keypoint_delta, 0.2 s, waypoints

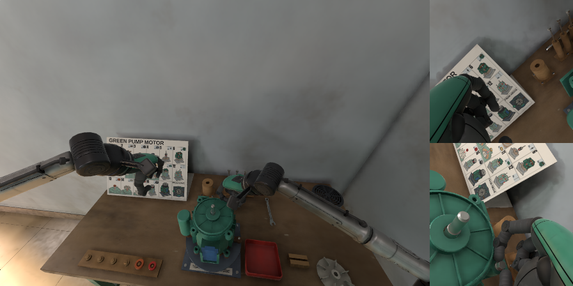R 54 481 336, 0 100 0, -62 0 78, 0, tips 10 37 106, 27 56 107, 7 45 71, -10 41 63, -21 40 57. L -187 374 325, 1 100 1, -26 1 -97, 21, tips 17 -22 106, 17 -72 107, 7 -43 74, -10 -40 66, -21 -39 60. Base. Camera 692, 0 57 82, 100 0 0

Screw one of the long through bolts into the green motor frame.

R500500499499500500499500500t508508497i494490496m500500500r500500499l500500500 L500500499498500497500500505i500500500m500499499r500500499l501500499 B500500500
